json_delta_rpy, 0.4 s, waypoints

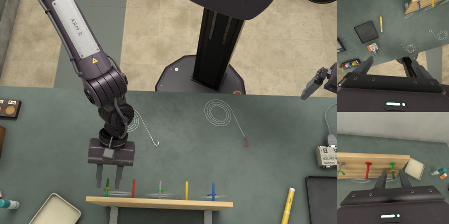R 676 -56 208, 70 14 -70, 39 -90 21, 36. L 360 336 468, 0 0 -100, 0 -100 0, 110. Camera 700 132 1028, -31 -15 -94, -43 90 0

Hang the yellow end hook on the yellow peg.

{"right": {"position": {"x": 11.0, "y": 1.3, "z": -9.6}, "rotation": {"roll": 0.6, "pitch": -0.2, "yaw": 0.0}}, "left": {"position": {"x": -0.5, "y": -0.1, "z": 0.2}, "rotation": {"roll": 0.0, "pitch": -0.1, "yaw": 0.0}}}
